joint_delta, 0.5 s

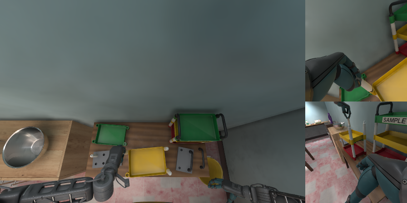R joints 0 79 -94 88 7 37 51, -22 -381 214, -50 36 -78, 69 71 -11, 96, tips 15 -12 123, 21 106 124, 4 106 125, -13 107 122. L joints 2 61 -83 138 -31 -76 94, 198 165 333, 3 -2 -100, -100 0 -3, 3, tips 15 -36 124, 24 -55 126, 7 -54 124, -10 -42 57. Torso joints 660. Base. Head 0 69. Camera 216 0 1078, 36 0 -93, 0 -100 0

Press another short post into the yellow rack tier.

Rt500500500i500500500m500500500r500500500 L500499502491506508502497t501495499i499504499m500502499r500501501 B500500500 E499500
